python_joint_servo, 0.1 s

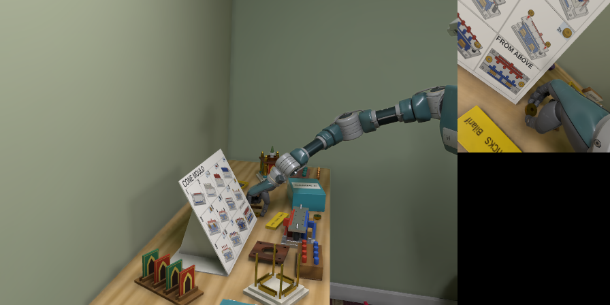R joints 67 31 -94 60 -137 45 -113, 705 -199 16, 0 0 -100, 97 -23 0, 23, tips 15 26 124, 23 64 126, 6 65 125, -10 40 64, -21 39 58. Torso joints 761. Base. Camera 877 1297 617, -4 -97 -24, -100 3 3
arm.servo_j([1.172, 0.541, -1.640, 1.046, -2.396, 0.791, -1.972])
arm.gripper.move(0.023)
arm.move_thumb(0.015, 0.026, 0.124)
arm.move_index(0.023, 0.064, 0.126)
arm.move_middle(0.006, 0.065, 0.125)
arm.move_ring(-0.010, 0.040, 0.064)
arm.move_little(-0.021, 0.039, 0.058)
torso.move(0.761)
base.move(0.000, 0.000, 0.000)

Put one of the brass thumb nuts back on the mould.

arm.gripper.move(0.008)
arm.move_thumb(0.015, 0.034, 0.122)
arm.move_index(0.024, 0.059, 0.125)
arm.move_middle(0.006, 0.062, 0.124)
arm.move_ring(-0.010, 0.040, 0.061)
arm.move_little(-0.020, 0.040, 0.055)
